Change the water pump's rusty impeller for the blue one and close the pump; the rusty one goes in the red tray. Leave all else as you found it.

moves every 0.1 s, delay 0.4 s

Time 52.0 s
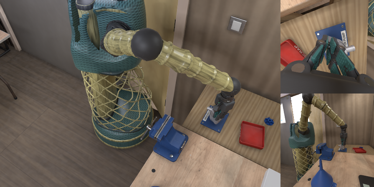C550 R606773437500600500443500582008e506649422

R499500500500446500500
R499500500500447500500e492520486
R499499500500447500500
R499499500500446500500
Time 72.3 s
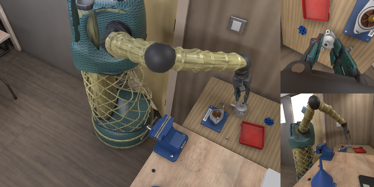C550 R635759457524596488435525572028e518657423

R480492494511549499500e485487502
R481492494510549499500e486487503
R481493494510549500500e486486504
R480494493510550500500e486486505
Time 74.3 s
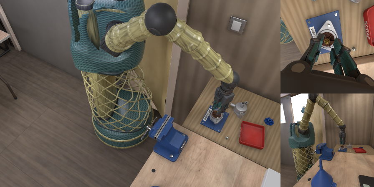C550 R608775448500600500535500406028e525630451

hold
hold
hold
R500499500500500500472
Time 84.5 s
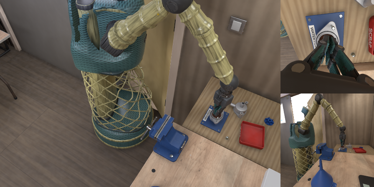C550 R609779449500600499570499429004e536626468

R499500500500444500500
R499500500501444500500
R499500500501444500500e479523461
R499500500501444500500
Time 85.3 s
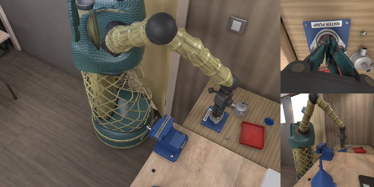C550 R608779448500600500565500576004e519641436

R500499500500444500500e488525477
R500499500500445500500
R499499500500446500500e490522482
R500499500500447500500
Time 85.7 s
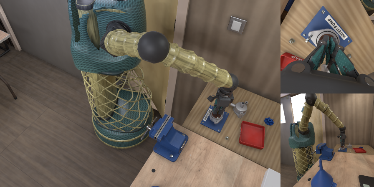C550 R608779448500600500487500599004e513651424

R500499500500447500500e492519486
R500499500500447499500
R500499500500447499500e493517488
R500499500499447499500
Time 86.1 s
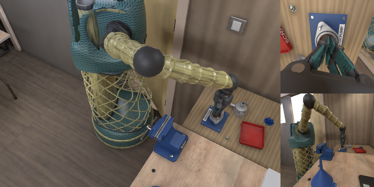C550 R608779448500600500419500559004e509660417

R500499500499447499500e495515491
R500499500500447500500
R500499500500447500500e496514493
R500499500499447499500
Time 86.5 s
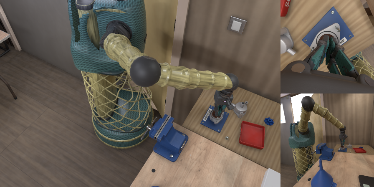C550 R608779448500600500401500483004e506667412

R500499500499447499500e496512494
R500499500499447500500
R500499501499446500500e497511494
R500499501500449500500
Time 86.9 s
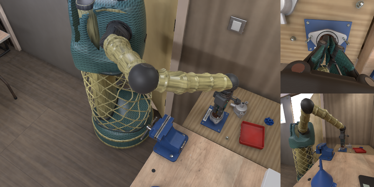C550 R608779448500600500443500418004e505673409

R500499500500467500500
hold
R500499500500498499500
hold
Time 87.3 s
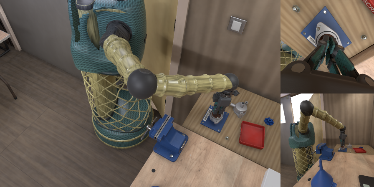C550 R608779449500600500518500402004e504678406

R500499500500500500516
hold
R500499501500501500500
hold
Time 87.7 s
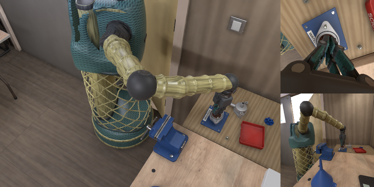C550 R608779449500600500529500404004e503678406

R500500501500504500500
R500500501500520500500
R500500501500540500500e501493503
R500500502500550500500e507473514
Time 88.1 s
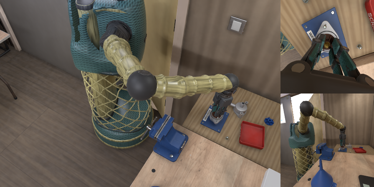C550 R608779448500600500528500404022e504678406

R500500501500552500500e513457524
R500497501500553500500
R499498501500553500500
R499500500500553500500
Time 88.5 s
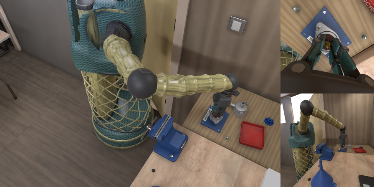C550 R608779448500600500479500402022e505673409

R500500500501553501500e508482514
R501499501501554501500
R500499501500555500500e509480517
R499499501500556500500
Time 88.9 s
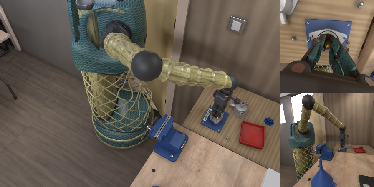C550 R608779448500600500416500447022e509660417

R500499501500556500500e511477521
R500500500500555501500
R500500500500555501500
R500499501500556501500e515476530
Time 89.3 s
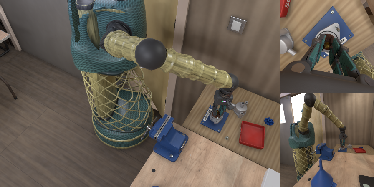C550 R608779449500600500403500526022e513651424

R500499501500556500500
R500499500500556500500
R500499500500556500500e518479535
R500499501500555501500
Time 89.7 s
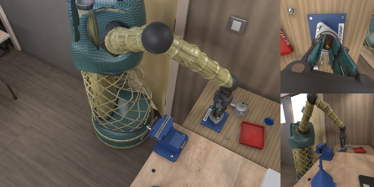C550 R608779449500600500454500589022e519641436

R500500501500555501500
R500500500500555500500e520486538
R500499500500555500500
R500499500500556500500
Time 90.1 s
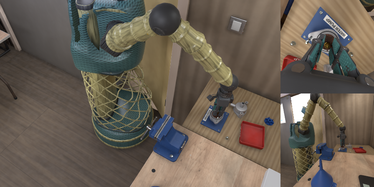C550 R608778449500600500536500593022e527632451

R500499501500556500500e520493538
R500500501500555501500
R500499500500555501500
R500499500500556500500e519499537
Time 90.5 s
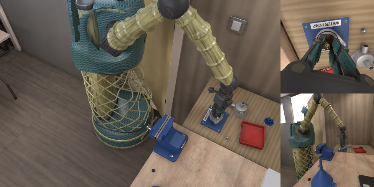C550 R608778449500600500596500526022e536626468

R500499501500556500500
R499500501500551500500
R500500500499545500500
R500500500500535500500e513504524
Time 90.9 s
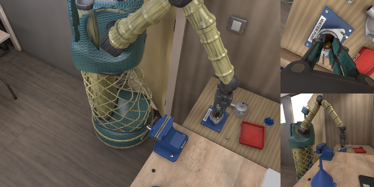C550 R609778449500600500589500455022e544625484

R500500500500526500500
R499500500500516500500e505502509
hold
hold
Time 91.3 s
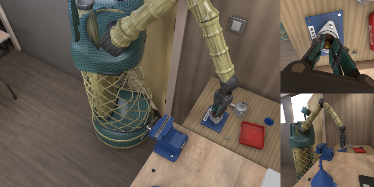C550 R609778449500600500542500409022e551626498

hold
hold
R500500500500500500478
hold
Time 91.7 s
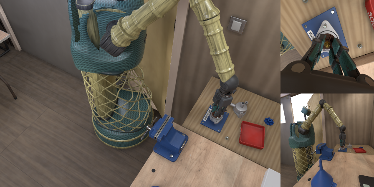C550 R609778449500600500528500404022e553627500

hold
hold
R500499500500499501500
R500499500500492501500
R499499500500484500500
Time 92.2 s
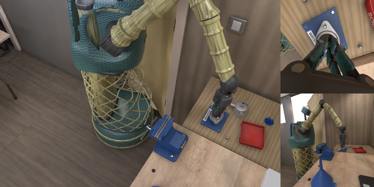C550 R609778449501600500528500404005e553627500

R499499500500474500500
R499499500500465500500
R499499500500455500500e482495467
R499499500500448500500
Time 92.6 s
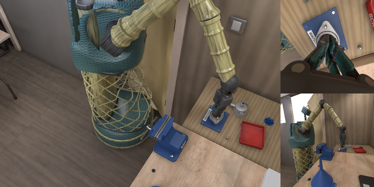C550 R609778449500600500536500407004e552626498

R499499500501445500500
R499499500501444500500
R499499500501444500500e477503457
R499499500501444500500
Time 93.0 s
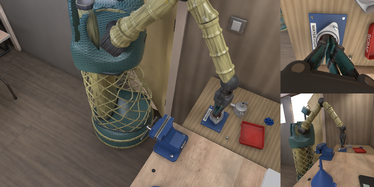C550 R609778449500600499581500441004e545625486

R499499500501444500500
R499499500501445500500
R500499500501445500500e477513456
R500499500501445500500
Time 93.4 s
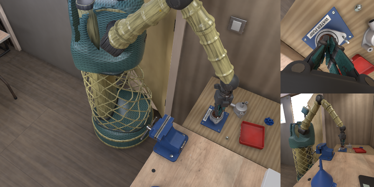C550 R609778449500600499595501531004e537626470

R499499500501444500500
R499499500500445499500e478520460
R500499500500445499500
R500499500501444500500
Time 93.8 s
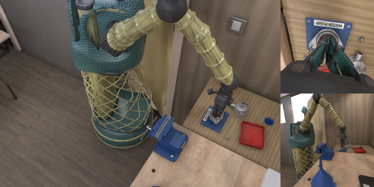C550 R608778449500600499551501586004e528631453

R500499500500444500500e482525465
R500499500500445499500
R500499500500445499500
R500499500500445500500e486525475
